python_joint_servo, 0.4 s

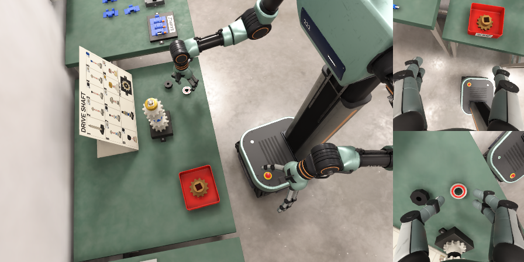R joints 10 11 76 11 -87 -137, 470 -320 63, 0 0 -100, -70 71 0, 52, tips 0 -35 146, 12 34 147, -12 34 147. L joints -39 24 138 9 -68 109, 330 280 203, 50 0 -87, 0 -100 0, 126, tips 0 75 145, 12 -74 147, -12 -74 147. Torso joints 858. Base. Camera 578 391 1155, -7 -39 -92, -94 32 -7
right.servo_j([0.182, 0.197, 1.332, 0.197, -1.521, -2.394])
right.gripper.move(0.052)
right.move_thumb(0.000, -0.035, 0.146)
right.move_index(0.012, 0.034, 0.147)
right.move_middle(-0.012, 0.034, 0.147)
left.servo_j([-0.685, 0.415, 2.412, 0.156, -1.179, 1.900])
left.gripper.move(0.126)
left.move_thumb(0.000, 0.075, 0.145)
left.move_index(0.012, -0.074, 0.147)
left.move_middle(-0.012, -0.074, 0.147)
torso.move(0.858)
base.move(0.000, 0.000, 0.000)

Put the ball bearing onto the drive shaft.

right.servo_j([0.205, 0.179, 1.197, 0.181, -1.410, -2.414])
right.gripper.move(0.036)
right.move_thumb(0.000, -0.023, 0.146)
right.move_index(0.012, 0.022, 0.147)
right.move_middle(-0.012, 0.022, 0.147)
